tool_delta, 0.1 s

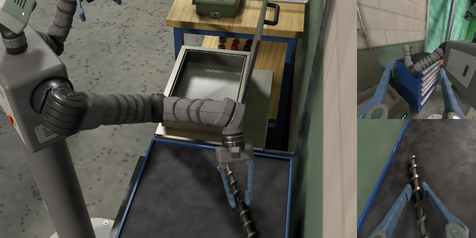R 133 1071 772, 10 77 -62, -99 0 -16, 26. L -305 804 1409, 47 8 -88, -87 17 -46, 124. Camera 2056, -3 69 72, 100 4 0

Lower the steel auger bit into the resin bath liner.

R501500498500500500474
